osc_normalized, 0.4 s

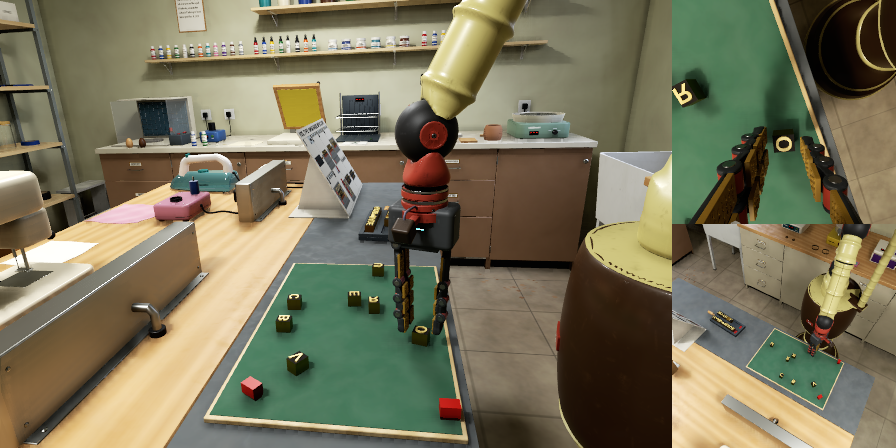R 397 203 54, 0 0 -100, -100 0 0, 36. Base. Camera 246 772 400, 43 -84 -32, -89 -45 -4

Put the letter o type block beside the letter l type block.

[-0.005, 0.001, -0.045, 0.000, 0.000, 0.000, 0.73, 0.000, 0.000, 0.000]
